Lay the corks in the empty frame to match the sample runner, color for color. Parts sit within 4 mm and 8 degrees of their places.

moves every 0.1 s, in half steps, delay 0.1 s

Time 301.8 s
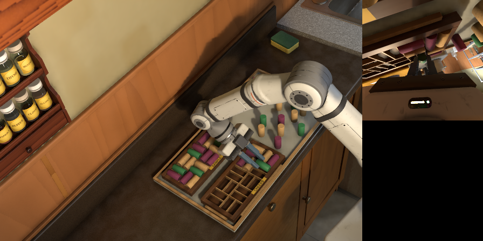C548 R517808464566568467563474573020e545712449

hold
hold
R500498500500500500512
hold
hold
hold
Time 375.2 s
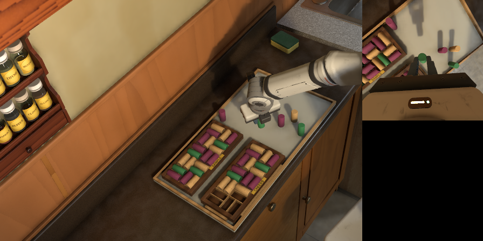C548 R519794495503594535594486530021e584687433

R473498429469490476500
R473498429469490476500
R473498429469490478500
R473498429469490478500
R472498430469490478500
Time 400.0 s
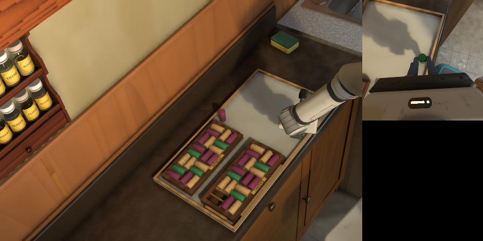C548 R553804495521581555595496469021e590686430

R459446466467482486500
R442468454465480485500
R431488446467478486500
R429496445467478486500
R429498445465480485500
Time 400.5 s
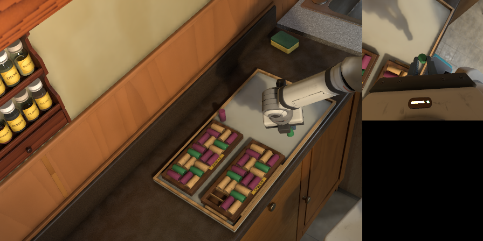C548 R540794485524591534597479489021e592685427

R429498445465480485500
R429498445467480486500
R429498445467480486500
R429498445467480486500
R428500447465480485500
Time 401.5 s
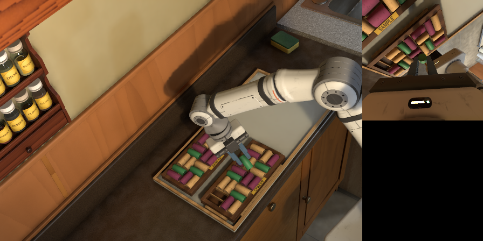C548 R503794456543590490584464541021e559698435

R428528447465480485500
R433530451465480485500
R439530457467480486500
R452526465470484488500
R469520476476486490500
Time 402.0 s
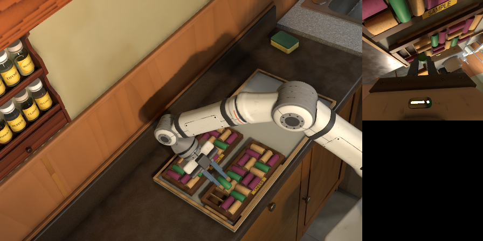C548 R486801444558577474570470565021e536716437

R484512488483492494500
hold
hold
hold
hold
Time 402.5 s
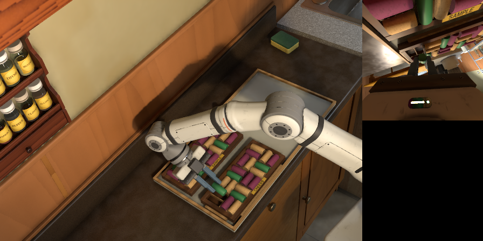C548 R483803442562572469565474571021e529724438

R500512500500498500500
R500522500
R500526500
R500518500502500501500
hold
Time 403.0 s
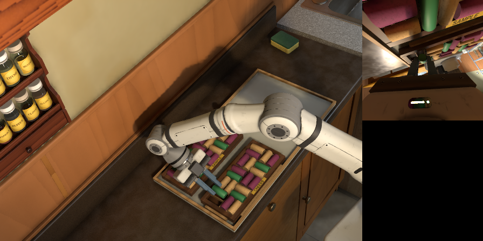C548 R483808442562572470565474572021e528726439

hold
R500500500
hold
R500500500500500500512
hold
hold
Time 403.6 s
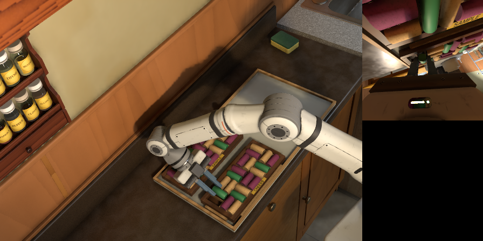C548 R483808442562573470565474572025e528726438

hold
R502496501
R502478501506500505500
R502458505512502512500
R504446520519504520500
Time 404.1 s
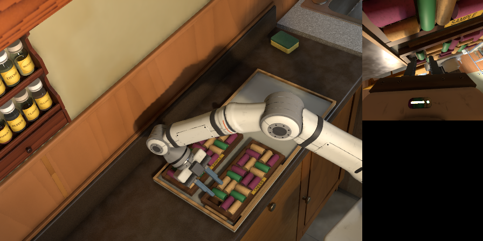C548 R483806442560575472565474571033e529724438

R507450541526506524500
R508468562530506526500
R510488576529506528500
R510500585527506527500
R511502588528506525500
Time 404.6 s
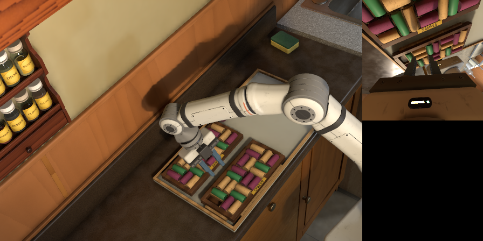C548 R485798456541591488575474561033e542710437

R510502585530506526500
R510502585529506528500
R509502587529506528500
R509502587529506528500
R509502587530506526500
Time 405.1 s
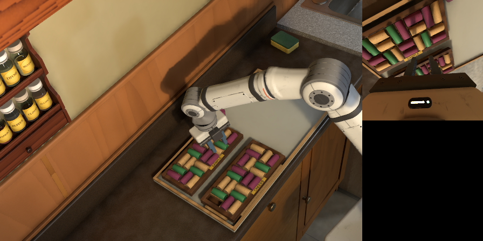C548 R487798478519598510583479551033e553702440

R509500587530506526500
R509502587529506528500
R507502586527506527500
R509502587530506526500
R508504588530506526500
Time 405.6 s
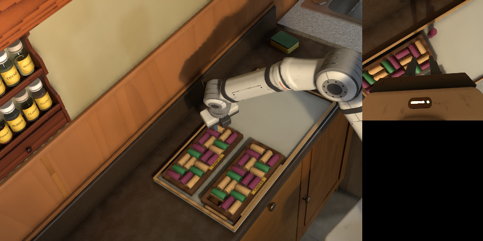C548 R489799500497594534590488542033e562698442

R508504580529506528500
R506506570527506527500
R503506548525504521500
R501506530519502516500
R501502512511502510500
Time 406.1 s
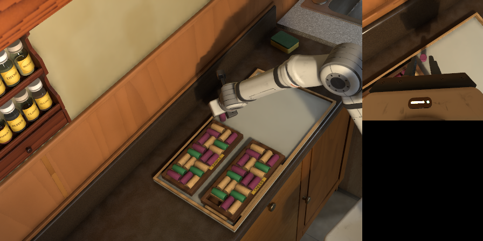C548 R491801518480581555593498536033e565697445

hold
R500498500
hold
R500502500
R500522500
R500540500
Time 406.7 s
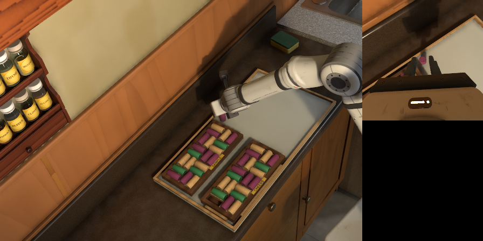C548 R491801519478579558594500535033e565697445

R499540502
R500526500
R501512498
hold
hold
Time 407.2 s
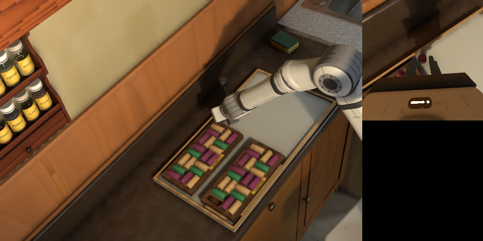C548 R491808519478579558594500535033e562700447

hold
R500500500500500500483
hold
hold
hold
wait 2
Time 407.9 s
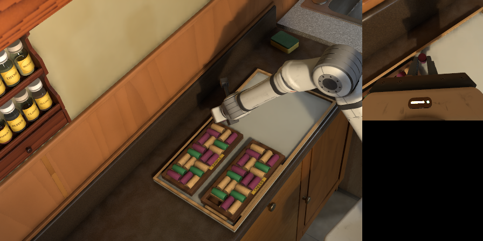C548 R491809519478579558594500535021e562700447

R502486501495500496494
R502462496491498491500
R501442485483496485500
R497434465477494480500
R492446443471492477500
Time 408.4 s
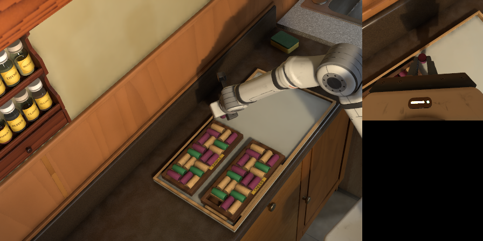C548 R491802518483583553593497536021e564698446

R489468423468490475500
R486486411468490475500
R486494406468490475500
R487498404470492474500
R488498407470492474500
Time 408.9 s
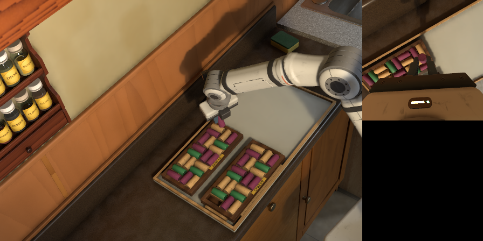C548 R488794499498596528588488546021e563697442

R486498406470492474500
R488498407468492473500
R488500407468492473500
R487504409470492474500
R485510408469492476500
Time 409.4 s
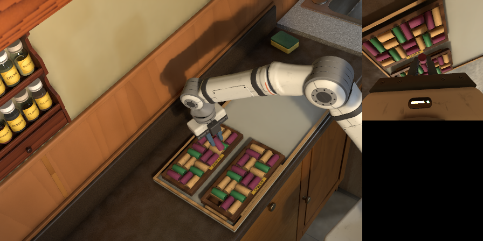C548 R485793474520598502581483556021e554702440

R487516409469492476500
R487522409470492474500
R487528409470492474500
R486530415470492474500
R489530423469492476500
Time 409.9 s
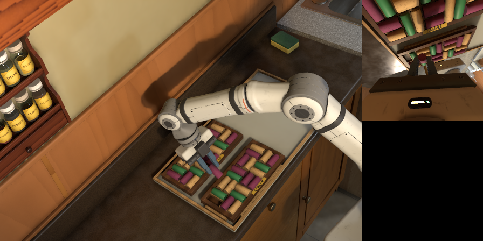C548 R481797451541589480572481566021e541712438

R490526439471492477500
R493518459478494482500
R497510479486498488500
R500504491494500495500
hold
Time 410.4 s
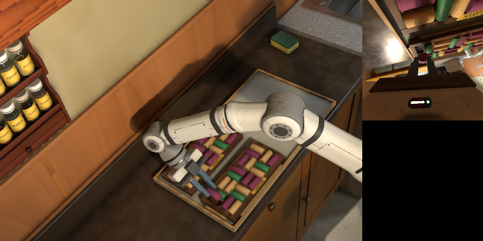C548 R479803437557574465565484574021e529724437

hold
hold
R500512500501500503500
R500524500
R500526500501500503500
R500518500
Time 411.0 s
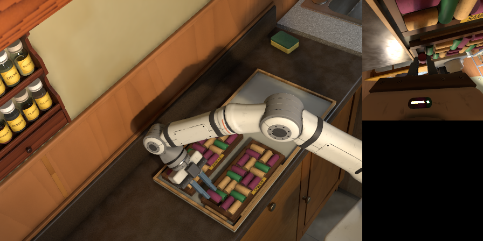C548 R479805437557574465565485574021e529725437

hold
hold
R500500500
hold
R500500500500500500539
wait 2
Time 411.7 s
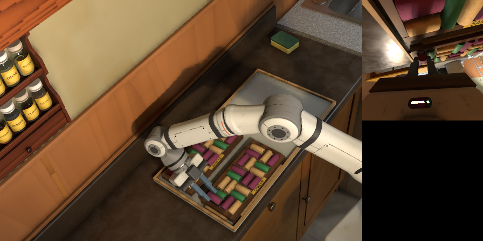C548 R479808437556575465566485574021e528725437

hold
hold
hold
hold
hold
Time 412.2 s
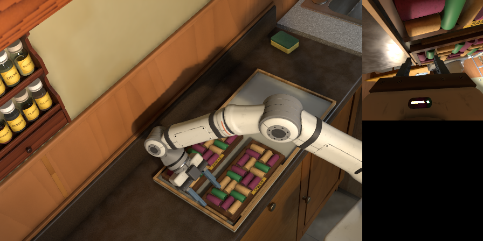C548 R479808437556575465566485574060e528725437

R500498500
R500484500502500501500
R499466502505500503500
R496440503508500506500
R495422506511500510500
R495412506512500512500
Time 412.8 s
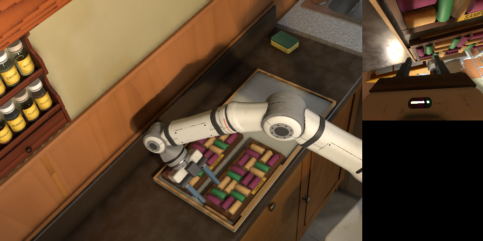C548 R478802437555577467566484574060e531722436

R496412507513500511500
R497426505512500508500
R496446505508500506500
R496472503
R500490500
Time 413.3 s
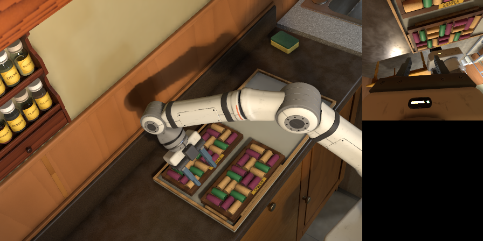C548 R477782439548584475567483572060e538713434

hold
hold
R500498500
hold
hold
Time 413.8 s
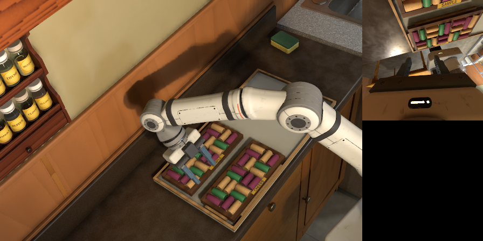C548 R477781439548585476567483572060e538713433

hold
hold
hold
hold
hold
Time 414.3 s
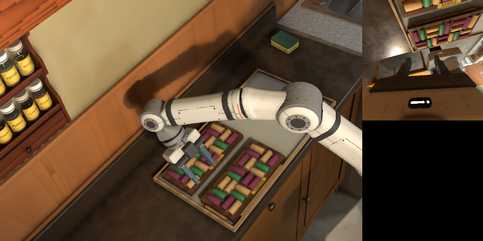C548 R477781439548585476567483572060e538713433

done
